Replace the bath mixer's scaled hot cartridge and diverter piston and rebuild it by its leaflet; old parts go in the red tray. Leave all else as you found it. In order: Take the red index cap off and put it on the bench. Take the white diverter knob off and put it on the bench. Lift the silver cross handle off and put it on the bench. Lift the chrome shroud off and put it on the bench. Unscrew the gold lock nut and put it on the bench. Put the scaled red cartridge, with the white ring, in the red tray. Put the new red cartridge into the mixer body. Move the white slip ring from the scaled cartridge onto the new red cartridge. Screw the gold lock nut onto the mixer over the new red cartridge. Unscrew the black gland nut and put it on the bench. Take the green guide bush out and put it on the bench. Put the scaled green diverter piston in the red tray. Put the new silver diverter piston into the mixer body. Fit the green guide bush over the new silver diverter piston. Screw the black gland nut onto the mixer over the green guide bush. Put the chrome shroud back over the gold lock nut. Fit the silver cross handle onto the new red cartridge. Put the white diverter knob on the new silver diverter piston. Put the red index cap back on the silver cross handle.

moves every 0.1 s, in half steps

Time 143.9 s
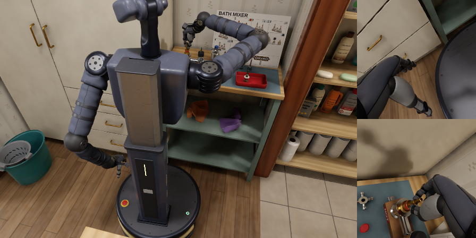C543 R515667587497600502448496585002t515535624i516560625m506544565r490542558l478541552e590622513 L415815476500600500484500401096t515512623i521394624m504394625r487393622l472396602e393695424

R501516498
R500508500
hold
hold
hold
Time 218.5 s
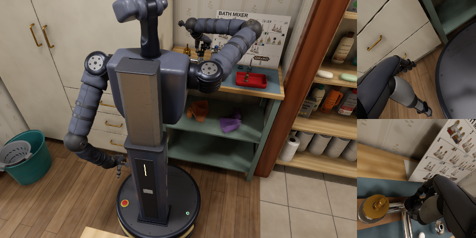C543 R535674582500600500567500574016t516526624i515571625m507543567r491540561l479540555e582614518 L415815476500600500484500401096t515512623i521394624m504394625r487393622l472396602e393695424

R500500500499400502500
R500500500499396502500t501517495m500500497r500501497l500501498e567522432
R500500500500396500500
R500502500500404500500e540514450
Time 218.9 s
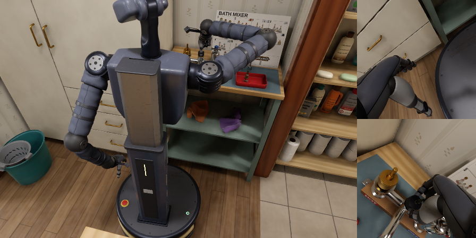C543 R535674582500600499497501600016t516526624i515570625m507543564r491541558l479541552e595618505 L415815476500600500484500401096t515512623i521394624m504394625r487393622l472396602e393695424

R499502502502412501500t500517495i503482495m500501499r499501499l500501498
R499500502502416501500
R499500502500420500500
R498502499500420500500m500501499r500502499e501518504
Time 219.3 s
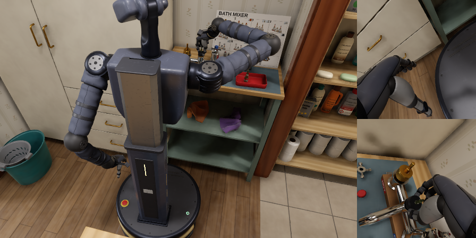C543 R535674582500600500447500585017t515525624i515570625m507544563r490541557l478542551e600622501 L415815476500600500484500401096t515512623i521394624m504394625r487393622l472396602e393695424

R498500499500418500500
R498500499500414500500
R498502499499408502500e472528547
R498502499500400500500
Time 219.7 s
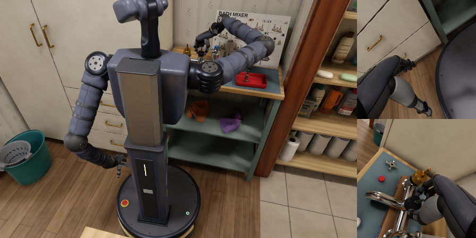C543 R535674582500600500404500528017t515525624i515570625m506545563r490543556l478542551e596627507 L415815476500600500484500401096t515512623i521394624m504394625r487393622l472396602e393695424

R498500499500394500500
R498502499498392499500e427510579
R498502499498402499500
R498500499501420498500t501517496i502485496
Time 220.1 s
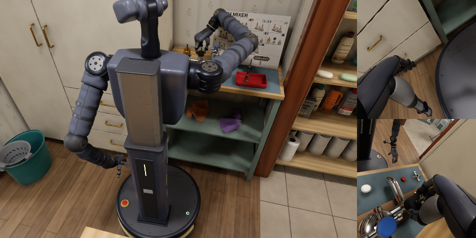C543 R535674582499600500410499456018t515524624i516569625m506545563r490543556l478542551e583630521 L415815476500600500484500401096t515512623i521394624m504394625r487393622l472396602e393695424

R498500499501448498500t500509498i501493498
R498500499499476497500t499500500i500501500
Rt499499500i500502500
Rt499498500i500503500
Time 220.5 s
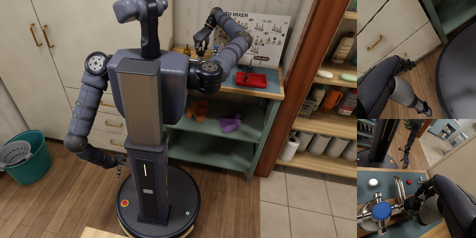C543 R535674582499600500419499442021t516522624i516571625m506545563r490543556l478542551e576630526 L415815476500600500484500401096t515512623i521394624m504394625r487393622l472396602e393695424

Rt499498500i500503500
Ri500501500
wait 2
Rt500499500i500501501m500499505r500498504l500498504
Rm500499506r500499503l500499503
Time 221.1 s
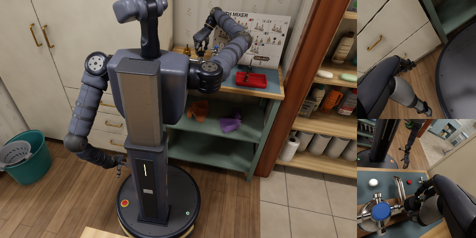C543 R535674582500600500419500442024t515520624i515573625m506545564r490542557l478541552e576630526 L415815476500600500484500401096t515512623i521394624m504394625r487393622l472396602e393695424

R500500500500518500500t500499500m500500506r500498507l500498505
R500500500500542500500i499501500m500500506e537494470
R503500499500570500500m500500505r500500504l500500502
R503498499502592501500r500500502l501500502
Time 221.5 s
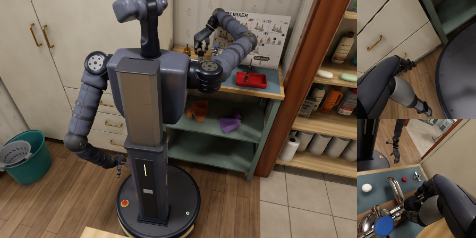C543 R535674582501600500405501468025t515519624i515575626m507544572r490540564l478540556e583630521 L415815476500600500484500401096t515512623i521394624m504394625r487393622l472396602e393694424

R501498498502604501500m500500502r500500502e574492423
R500498500502606501500l500500502
R498498499501600503500l500500502e547470434
R498498499501592503500
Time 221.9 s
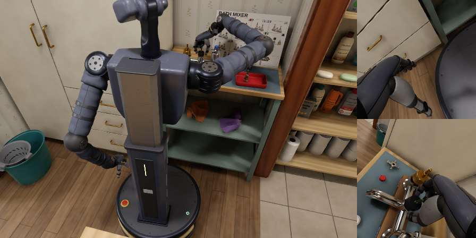C543 R535674582501600500409501542025t515519624i515575626m507544574r490540566l478540559e597626506 L415815476500600500484500401096t515512623i521394624m504394625r487393622l472396602e393695424

R498498499502588501500e518452460
R498500499502582501500
R498498499502578501500
R500500500499578502500
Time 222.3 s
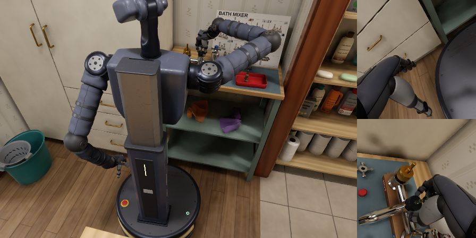C543 R535674582500600500450500587025t515519624i515575626m507544574r490540566l479539559e599617500 L415815476500600500484500401096t515512623i521394624m504394625r487393622l472396602e393695424

R500500500500580500500e491500516
R500500500500584500500e485520531
R499500502500594500500
R499500502500602500500
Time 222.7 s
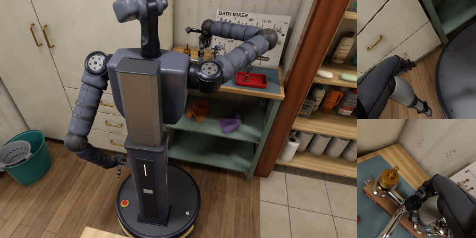C543 R535674582499600500501500600025t515519624i515575626m507544574r490540566l479539559e595617506 L415815476500600500484500401096t515512623i521394624m504394625r487393622l472396602e393695424

R497498501500606500500
R497498501498608499500t500503500i500496500e428482571
R500500500499594497500t500505500i500493500
R500500500499574497500t500505500i500493500
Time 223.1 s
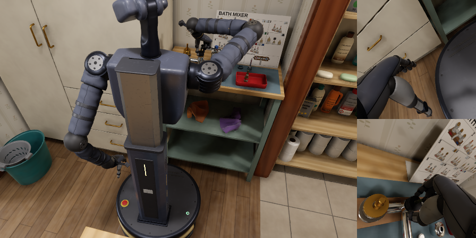C543 R535674582500600501575500566021t515522624i515572626m507544574r490540566l479539559e582614519 L415815476500600500484500401096t515512623i521394624m504394625r487393622l472396602e393695424

R499502497498546499500t500505500i500493500
Rt501504499i501493498
R501500498498504499500t502511497i502486496m500500497r500500498l500500498
R501500498498498499500t502518495i503479493r500500497
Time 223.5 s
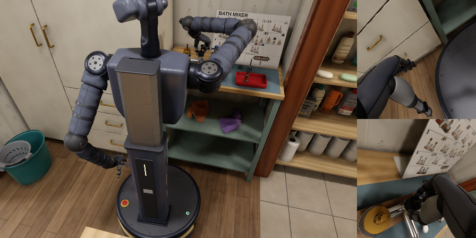C543 R535674582500600501587500549018t515523624i515570626m507544573r490540565l479539559e577614522 L415815476500600500484500401096t515512623i521394624m504394625r487393622l472396602e393695424

R499500497498478499500i503480494m500500497l501500497
R499500497500452500500m500500497r500500497e530492472
R499500497499426502500m500500497r500500497l501501498
R499500497499406502500m500500497r500500497l500500498
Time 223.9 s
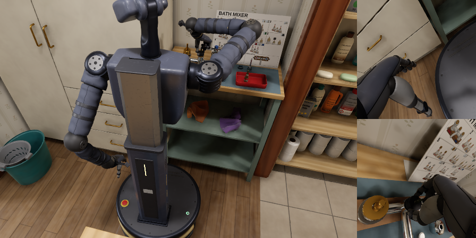C543 R535674582500600500567500574017t516524624i516569625m507544569r490540561l479540556e584614517 L415815476500600500484500401096t515512623i521394624m504394625r487393622l472396602e393695424

R498500499500394500500m500500497r500500497l500500498
R499500497500392500500e559522435
R499500497502400501500m500500497r500501497l500501498
R499500497501408503500e534510454
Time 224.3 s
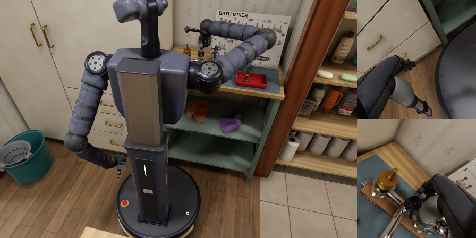C543 R535674582501600500498500600017t516524624i515569625m507544566r490541558l479540553e596619504 L415815476500600500484500401096t515512623i521394624m504394625r487393622l472396602e393695424

R501500498499414502500
R500500500499418502500m500501498r499501499l500501498
R500500500499418502500
R500500500501418503500e496520511
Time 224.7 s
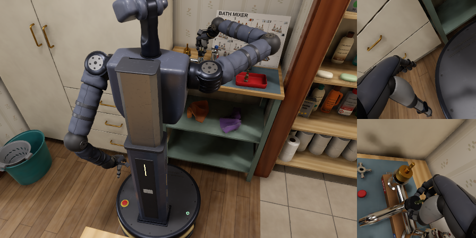C543 R535674582500600499440501580018t516524624i515569625m507545563r490542556l478541551e599622501 L415815476500600500484500401096t515512623i521394624m504394625r487393622l472396602e393694424

R500500500502416501500r500501499
R500500500500414500500
R500502500500404500500
R500500500500396500500e451522566
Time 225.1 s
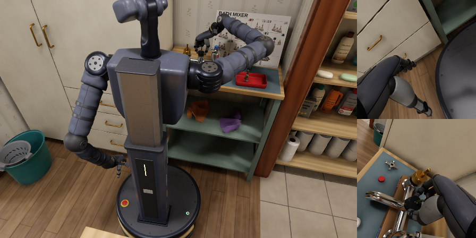C543 R535674582500600500404500527018t516524624i515569625m507545563r490543556l478542551e595628509 L415815476500600500484500401096t515512623i521394624m504394625r487393622l472396602e393695424

R498500499500394500500
R498502499500398500500
R498500499500412500500e432502559
R500500500500432500500t500513497i501487497
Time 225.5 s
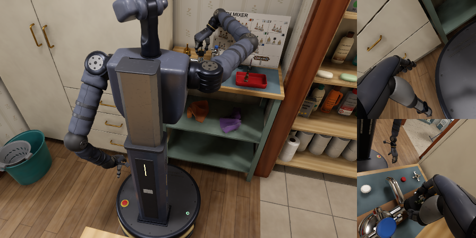C543 R535674582499600500410499457018t516523624i516568625m507545563r490543556l478542551e581630523 L415815476500600500484500401096t515512623i521394624m504394625r487393622l472396602e393695424

R500500500501462498500t500504499i500496499
Rt500499500i500501500
R500500500t499498500i501502500
Rt499497500i501503500
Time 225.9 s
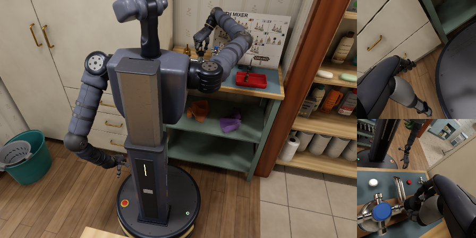C543 R535674582499600500418499442021t517522624i515570625m507545563r490543556l478542551e577630526 L415815476500600500484500401096t515512623i521394624m504394625r487393622l472396602e393695424

Ri500503500
Ri500503500m500500501r500500501
Rt499499500m500499505r500497503l500499501
Rm500498507r500498506l500498505
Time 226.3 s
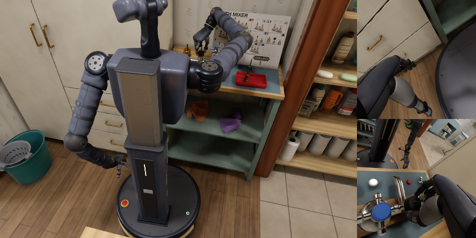C543 R535674582500600500418500442025t516519624i516574625m507545565r490542557l478541551e577630526 L415815476500600500484500401096t515512623i521394624m504394625r487393622l472396602e393695424

Ri499501500m500499507r500499504l500499504
Rm500500506r500500503l501499506
Rr500500502
Rr500500502l501499504
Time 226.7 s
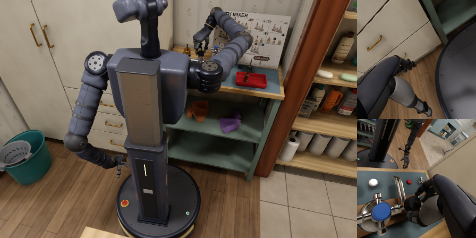C543 R535674582500600500418500442025t515519624i515574625m507544573r490540562l479539558e577630526 L415815476500600500484500401096t515512623i521394624m504394625r487393622l472396602e393695424

R500498500500506500500m499500501r500500502l500500502
R500500500500528500500r500500502
R500500500500556500500m500500501r500500502e546494465
R503500499500582500500r500500502
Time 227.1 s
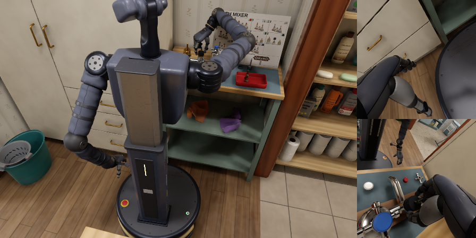C543 R535674582500600500408500461025t515519624i515575625m506543574r490540565l478539560e582630522 L415815476500600500484500401096t515512623i521394624m504394625r487393622l472396602e393695424

R503498499500598500500
R501498498502606501500e570490422
R498498499501606503500
R498498499501598503500e539462441
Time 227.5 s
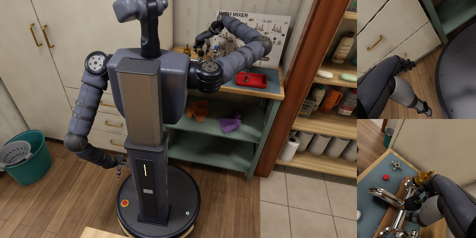C543 R535674582501600500403501525025t515519624i515575625m506543574r490540566l478539560e596628508 L415815476500600500484500401096t515512623i521394624m504394625r487393622l472396602e393695424

R498500499502590501500
R498498499502584501500e511450468
R498498499502578501500
R500498500500576500500
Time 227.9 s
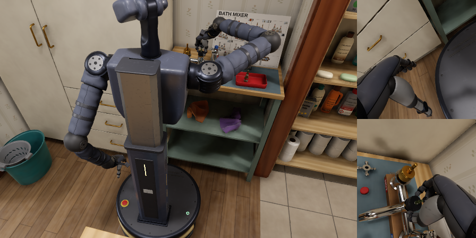C543 R535674582500600500444500583025t515519624i515575625m506543574r490540566l479539560e599618500 L415815476500600500484500401096t515512623i521394624m504394625r487393622l472396602e393695424

R500500500500580500500e491488509
R500500500500584500500e491516522
R500500500500588500500
R499500502500598500500
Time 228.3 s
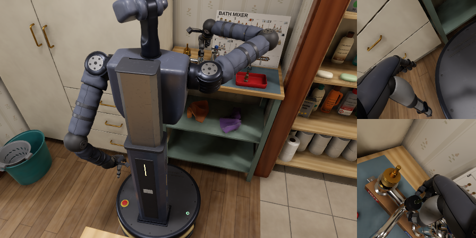C543 R535674582500600500493500600025t515519624i515575625m506543574r490540566l479539560e596617504 L415815476500600500484500401096t515512623i521394624m504394625r487393622l472396602e393695424

R497500501500604500500
R497500501500608500500
R500500500499602497500t499505500i500495500
R500500500499586497500
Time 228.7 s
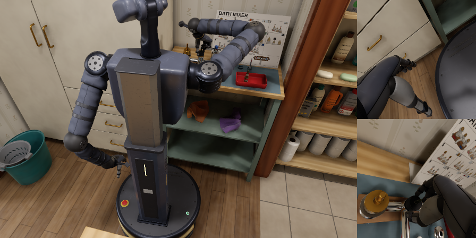C543 R535674582499600501570500571023t515520624i515574625m506543574r490540566l479539560e583614517 L415815476500600500484500401096t515512623i521394624m504394625r487393622l472396602e393695424

R501500498498562499500t500504500i500495500e454496537
R499502497498530499500t500504500i500499500
R501500498498508499500t501501500i501497500
Rt501508499i501490498m500500498r500500498l500500499
